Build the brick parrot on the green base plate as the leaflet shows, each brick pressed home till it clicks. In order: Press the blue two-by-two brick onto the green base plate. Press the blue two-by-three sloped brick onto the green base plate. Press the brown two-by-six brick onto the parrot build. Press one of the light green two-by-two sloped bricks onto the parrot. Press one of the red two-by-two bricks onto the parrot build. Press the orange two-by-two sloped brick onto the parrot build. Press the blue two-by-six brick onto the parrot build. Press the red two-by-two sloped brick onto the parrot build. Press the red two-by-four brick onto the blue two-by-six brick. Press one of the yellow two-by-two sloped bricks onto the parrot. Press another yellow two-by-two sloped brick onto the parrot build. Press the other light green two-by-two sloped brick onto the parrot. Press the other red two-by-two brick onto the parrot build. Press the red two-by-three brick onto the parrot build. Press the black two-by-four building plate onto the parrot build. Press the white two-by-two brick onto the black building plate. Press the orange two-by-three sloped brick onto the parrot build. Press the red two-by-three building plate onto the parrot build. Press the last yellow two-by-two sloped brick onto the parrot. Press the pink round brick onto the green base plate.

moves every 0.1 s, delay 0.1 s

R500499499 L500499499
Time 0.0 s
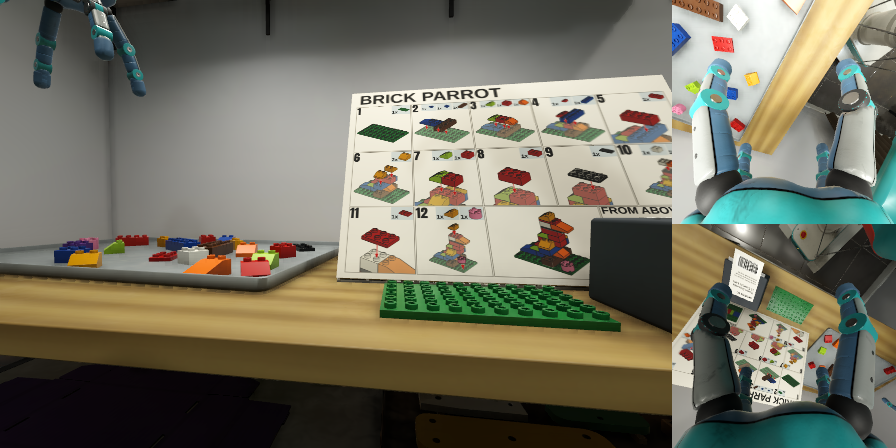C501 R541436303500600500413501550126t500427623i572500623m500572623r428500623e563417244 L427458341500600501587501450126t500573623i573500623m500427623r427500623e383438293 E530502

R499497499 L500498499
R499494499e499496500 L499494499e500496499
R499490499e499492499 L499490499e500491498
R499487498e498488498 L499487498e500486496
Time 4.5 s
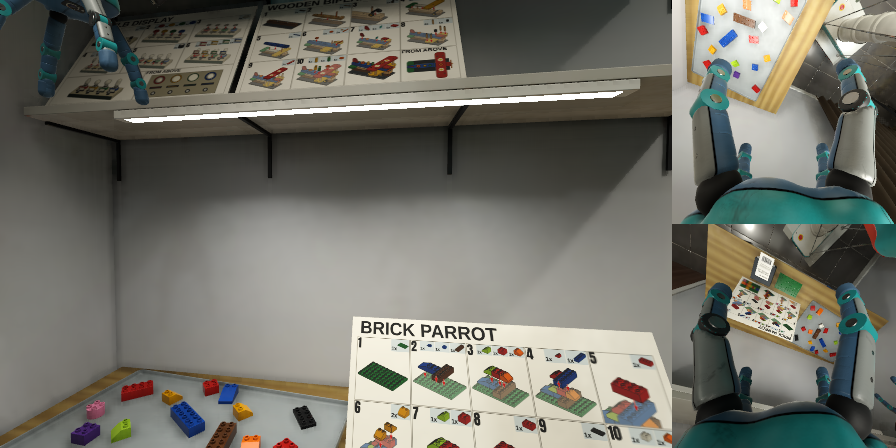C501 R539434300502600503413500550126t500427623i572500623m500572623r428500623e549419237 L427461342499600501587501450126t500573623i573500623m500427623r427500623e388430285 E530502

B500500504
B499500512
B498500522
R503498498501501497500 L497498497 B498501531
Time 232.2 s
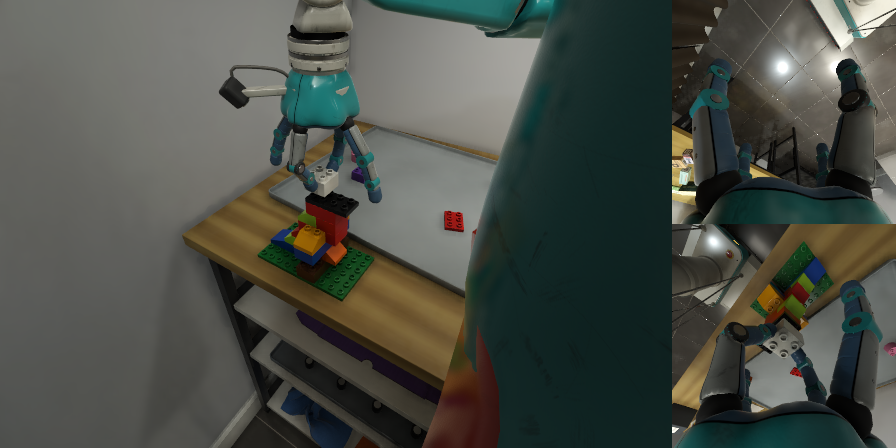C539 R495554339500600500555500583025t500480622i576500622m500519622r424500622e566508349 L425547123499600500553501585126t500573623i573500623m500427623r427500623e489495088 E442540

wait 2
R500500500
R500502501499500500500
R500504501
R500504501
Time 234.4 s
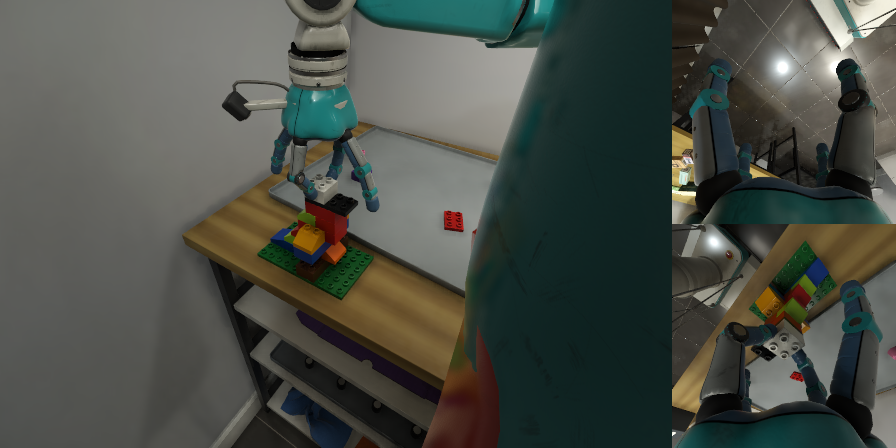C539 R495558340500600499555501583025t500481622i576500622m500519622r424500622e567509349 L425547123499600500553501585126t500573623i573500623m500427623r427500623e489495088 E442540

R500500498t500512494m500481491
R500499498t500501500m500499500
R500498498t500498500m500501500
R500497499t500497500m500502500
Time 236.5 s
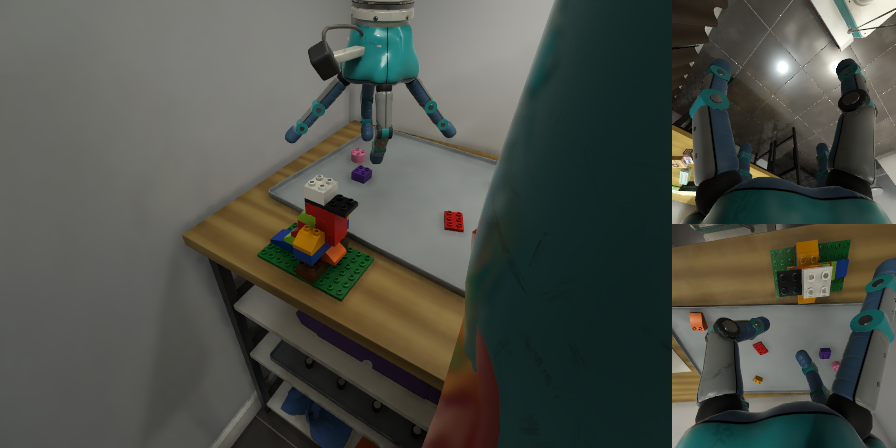C539 R511545343500600499490501600045t500470623i596500609m500529623r405500610e583489351 L425547123499600500553501585126t500573623i573500623m500427623r427500623e489495088 E442540

R500499500 B492500500
B480500500
B466500500
B455500500
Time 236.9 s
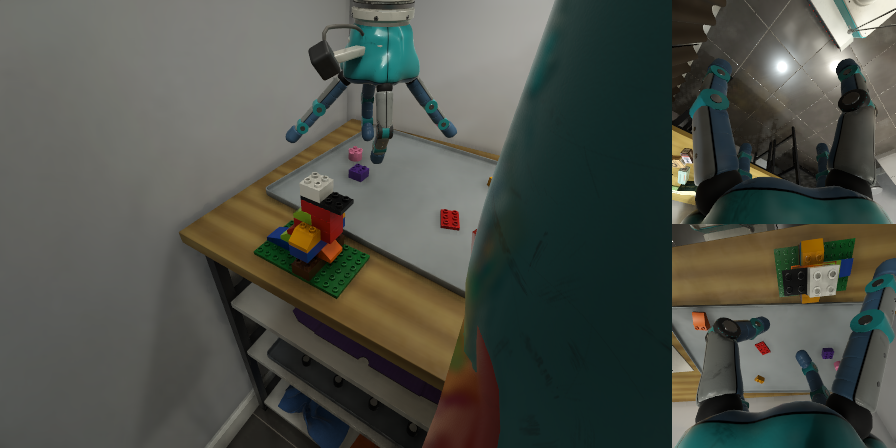C539 R511545343501600499490501600045t500471623i596500609m500530623r405500610e586489349 L426547123500600499553501585126t500573623i573500623m500427623r427500623e492495086 E442540

B446500500
B441500500
B441500500
B445500500
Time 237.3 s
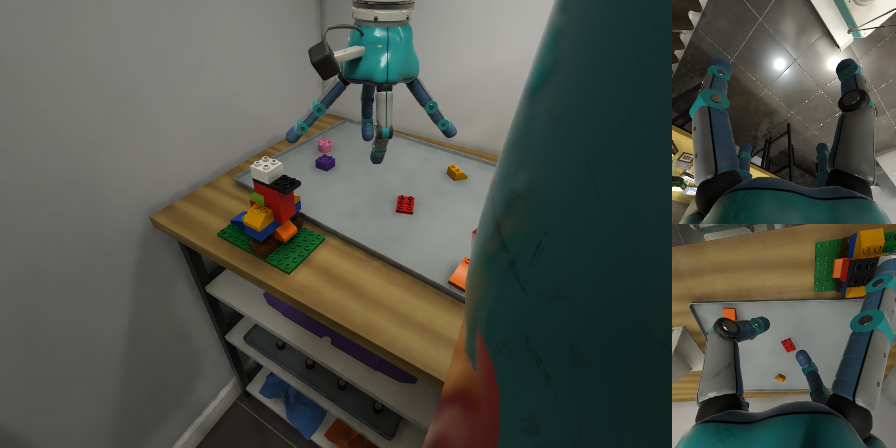C539 R511545343500600499490501600045t500470623i596500609m500530623r405500610e585489349 L425547123499600500553501585126t500573623i573500623m500427623r427500623e492495086 E442540

B452500499
B462500499
B476500499
hold
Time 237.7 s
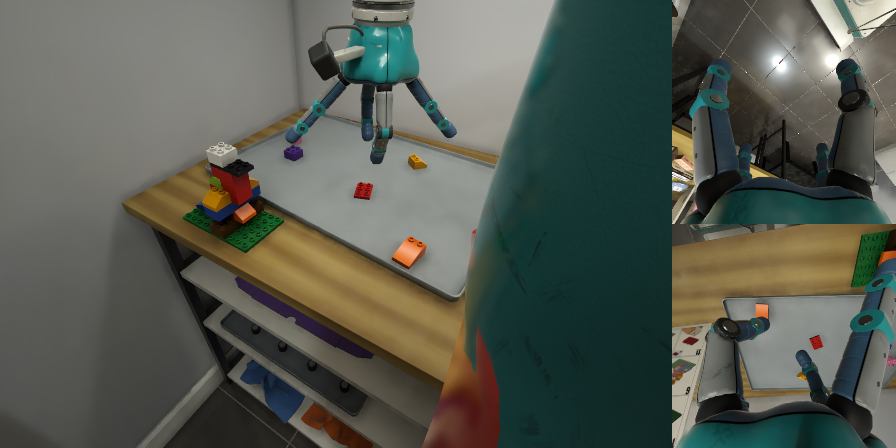C539 R511545343500600499490501600045t500470623i596500609m500530623r405500610e582489351 L425547123499600500553501585126t500573623i573500623m500427623r427500623e489495088 E442540

hold
hold
hold
hold
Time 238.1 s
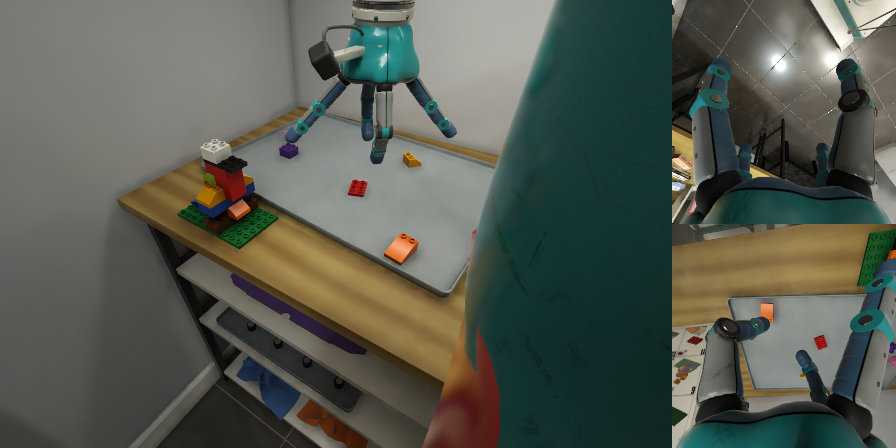C539 R511545343500600499490501600045t500470623i596500609m500530623r405500610e583489350 L426547123499600499553501585126t500573623i573500623m500427623r427500623e490495088 E442540

hold
hold
R504508501500494500500 B500500500
R511517502500488500500
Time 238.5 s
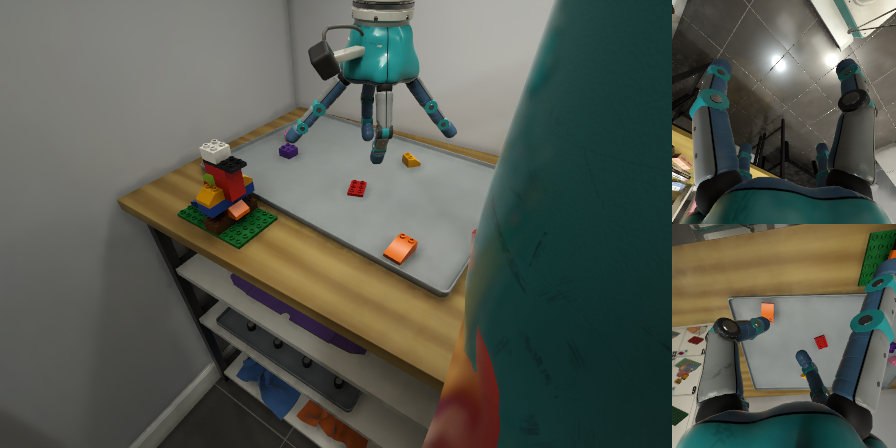C539 R511545343500600499489501599045t500470623i596500609m500530623r405500610e584489350 L426547123499600499553501585126t500573623i573500623m500427623r427500623e490495088 E442540

R518528503500480500500
R521537505501474500500
R522542506501472500500
R522541505501472500500
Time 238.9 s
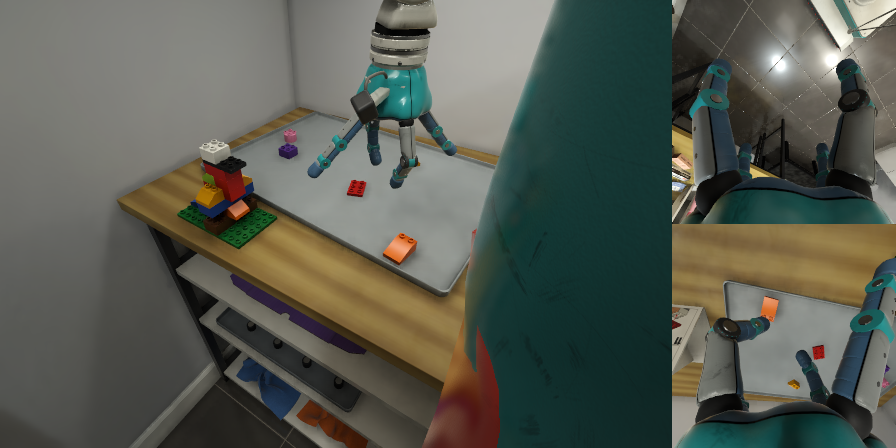C539 R519559345501600499458501591045t500470623i596500609m500530623r405500610e589489347 L426547123499600500553501585126t500573623i573500623m500427623r427500623e489495088 E442540

R519534503500476500500
R516528503500480500500
R511520503500486501500
R508513501500490501500
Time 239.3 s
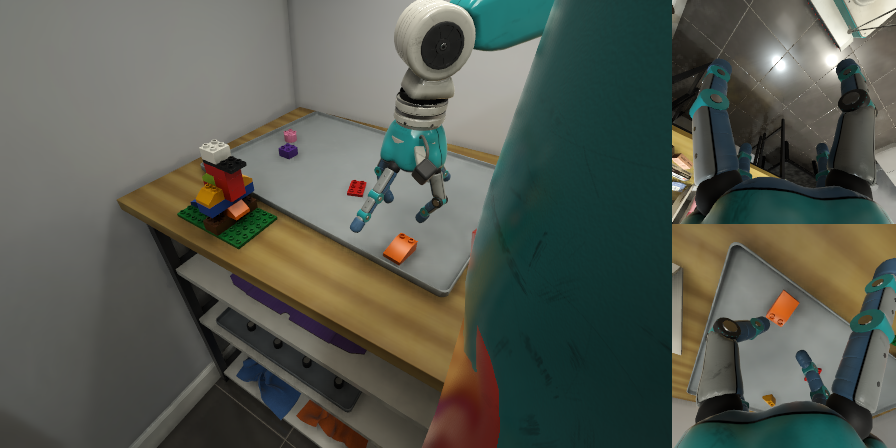C539 R526574346501600500431501572045t500470623i596500609m500530623r405500610e592491344 L425547123499600500553501585126t500573623i573500623m500427623r427500623e489495088 E442540

R504506500
R502502500
hold
hold
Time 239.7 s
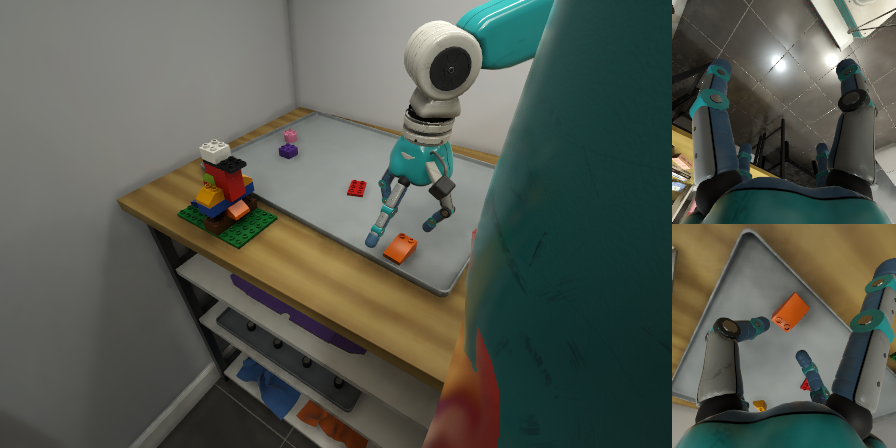C539 R528576346500600500426500568045t500470623i596500609m500530623r405500610e593491344 L425547123499600500553501585126t500573623i573500623m500427623r427500623e489495088 E442540

R500506499500500499500
R500514498
R499520498
R499522499
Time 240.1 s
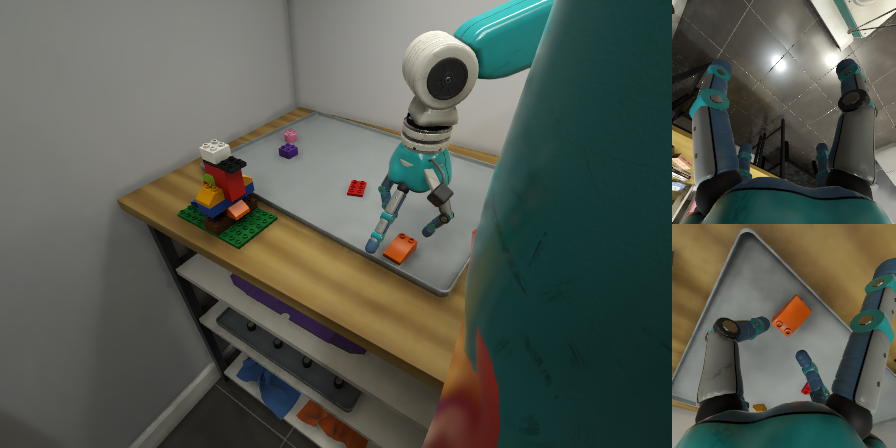C539 R528581346501600499426501568045t500470623i596500609m500530623r405500610e592496343 L425547123499600500553501585126t500573623i573500623m500427623r427500623e489495088 E442540

R500518500
R500512500
R500506500
hold
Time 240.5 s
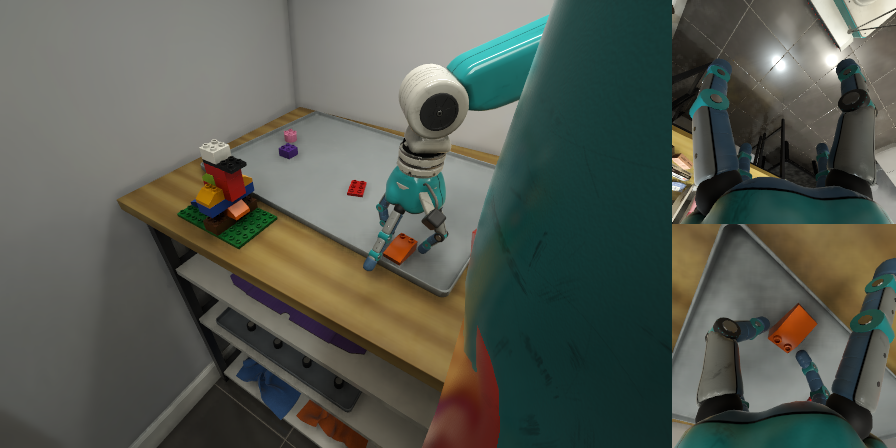C539 R528588346501600499426501568045t500470623i596500609m500530623r405500610e591500341 L425547123499600500553501585126t500573623i573500623m500427623r427500623e489495088 E442540

hold
R500499500
hold
hold
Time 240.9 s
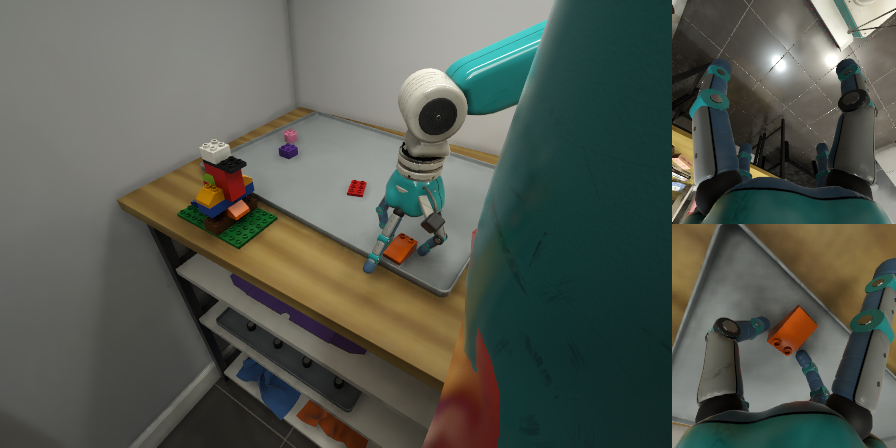C539 R528588346501600500426501568045t500470623i596500609m500530623r405500610e591500341 L426547123499600500553501585126t500573623i573500623m500427623r427500623e489495088 E442540

Rt500504500m500496500
hold
Rt500504500m500496500
Rt500504500m500496500
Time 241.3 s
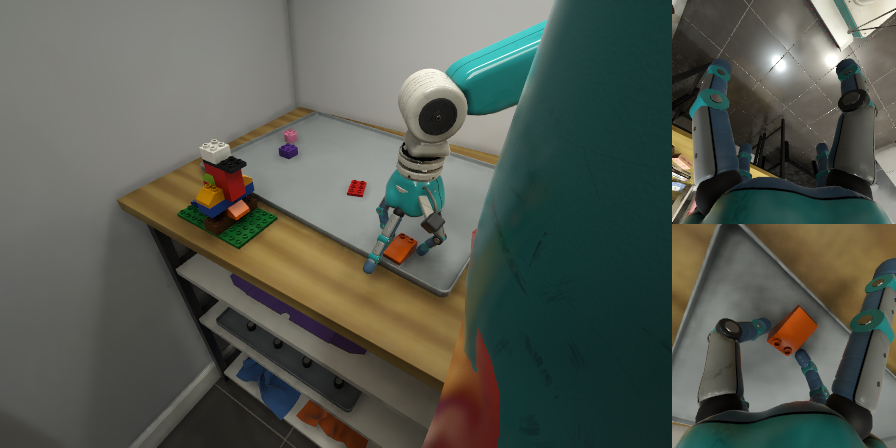C539 R528588346501600500426501568039t500474623i596500609m500527623r405500610e591500341 L425547123499600500553501585126t500573623i573500623m500427623r427500623e489495088 E442540

Rt500504500m500496500
Rt500504500m500496500
Rt500504500m500496500
Rt500504500m500496500
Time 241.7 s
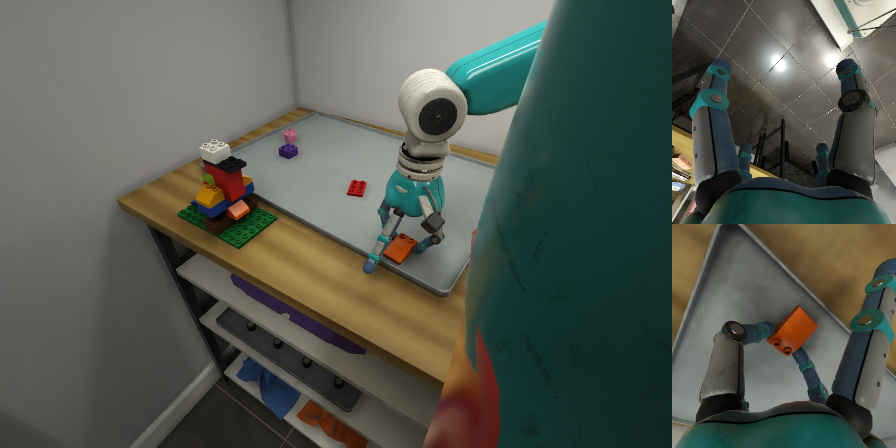C539 R528588346501600500426501568031t500478623i596500609m500523623r405500610e591500341 L425547123499600500553501585126t500573623i573500623m500427623r427500623e489495088 E442540

Rt500501500m500499500
Rt500509496i499500501m500486494r501500500
Rt500518490i496500503m500474485r503500502
Rt500524485i494500505m500467477r505500504
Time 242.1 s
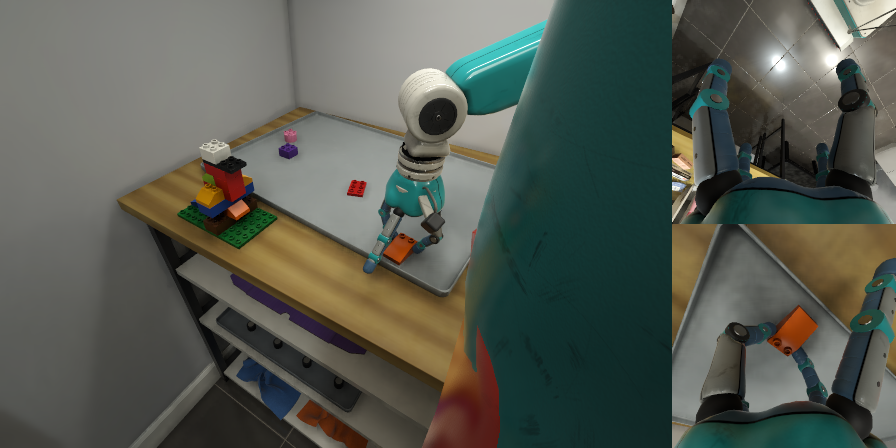C539 R528588346501600500426501568027t500480623i596500609m500521623r407500611e591500341 L425547123499600500553501585126t500573623i573500623m500427623r427500623e489495088 E442540

R500494500t500523486i495500504m500468478r504500503
R500483500i495500504r503500502
R496469501501497500500i495500504m500468479r502500501
R489455502500492500500i494500504r501500500
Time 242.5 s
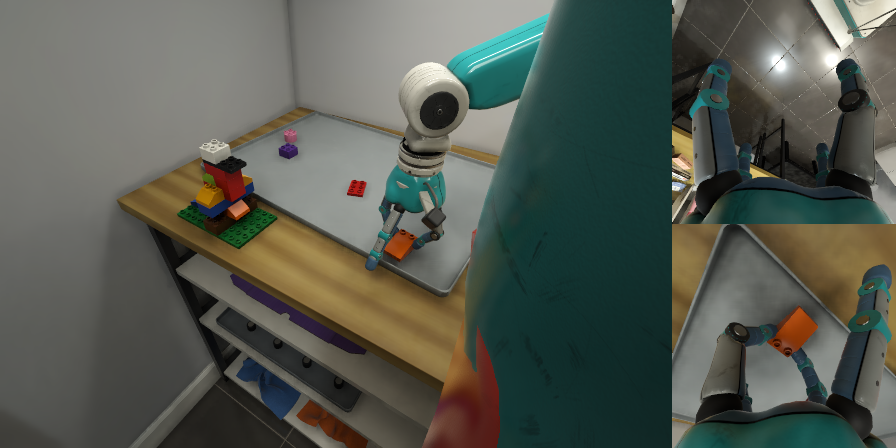C539 R528584346501600500426501567025t500481622i589500614m500520622r415500617e591496343 L425547123499600500553501585126t500573623i573500623m500427623r427500623e489495088 E442540

R476448505500483500500
R462448508500473500500
R453450510500466499500i496500502r497500498
R450451511500464499500i495500503
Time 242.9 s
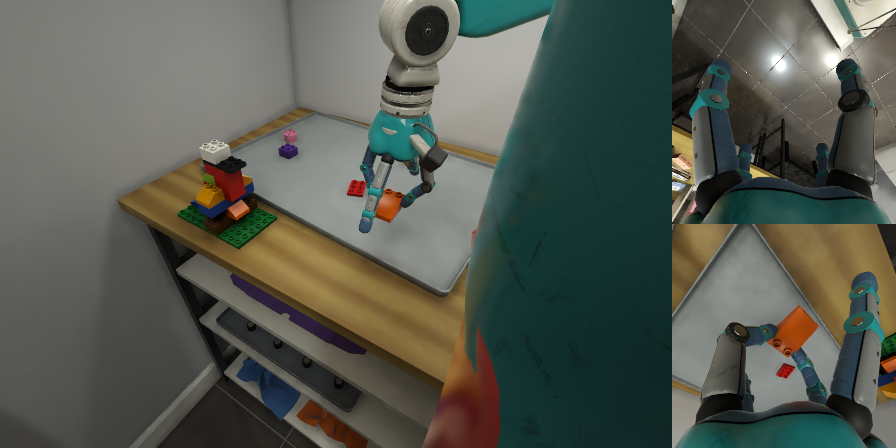C539 R515563349501600501409500542025t500481622i584500618m500520622r419500620e582488351 L425547123499600500553501585126t500573623i573500623m500427623r427500623e489495088 E442540

R449456511499463500500
R446461511499460500500i496500502
R442471513500457500500
R439485514500455501500
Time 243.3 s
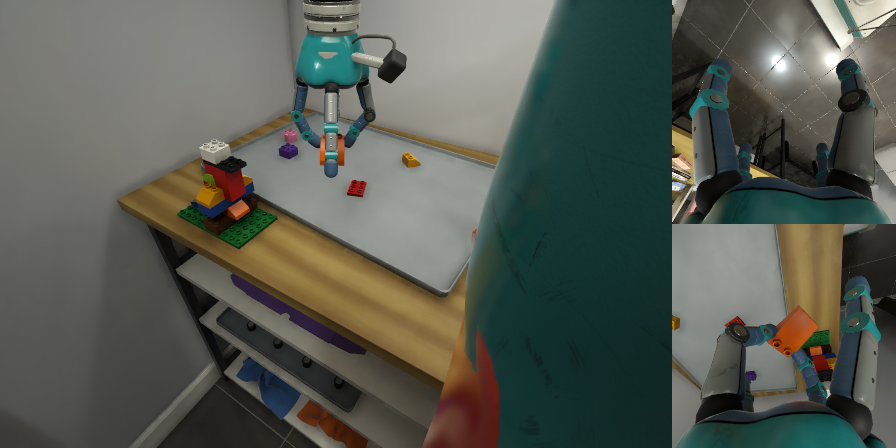C539 R493545354501600500401501486025t500481622i579500621m500520622r418500620e561490358 L425547123499600500553501585126t500573623i573500623m500427623r427500623e489495088 E442540

R439495513500456501500i498500501
R442499513500458500500
R452504511501464500500
R465511508501473501500
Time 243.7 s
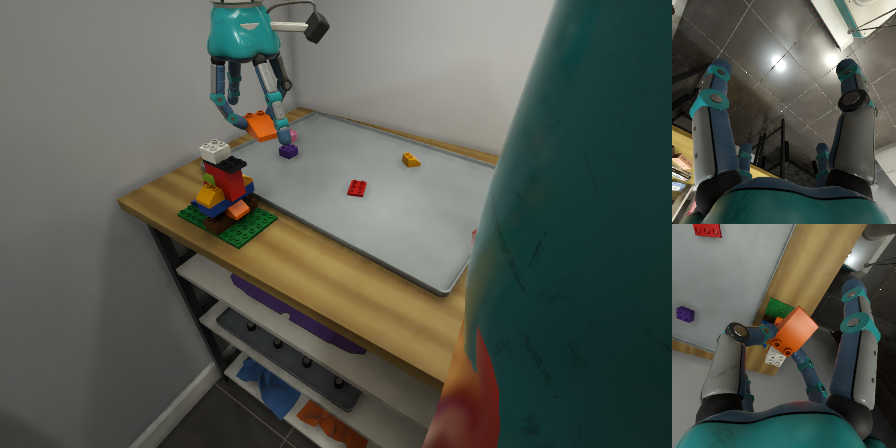C539 R467544359501600500428501430025t500481622i577500622m500520622r418500619e537493358 L426547123499600500553501585126t500573623i573500623m500427623r427500623e490495088 E442540

R479515505500483501500
R491515502
R498511500
R501506500
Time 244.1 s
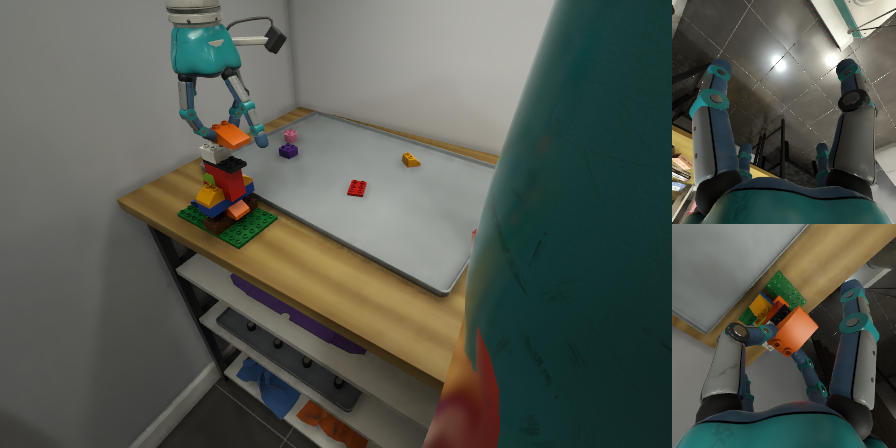C539 R459550361501600500445500417025t500481622i576500622m500520622r418500619e531496356 L426547123499600500553501585126t500573623i573500623m500427623r427500623e490495088 E442540

R501501500
hold
hold
hold
R501500500
